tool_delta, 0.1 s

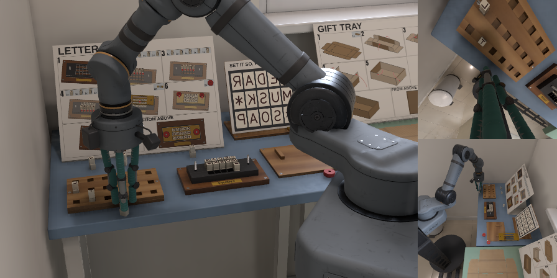R -191 619 1025, -1 100 0, -14 0 99, 26. Base. Camera 658, -1 43 91, 100 2 0

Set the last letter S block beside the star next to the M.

R500500500500500500474 B500500500
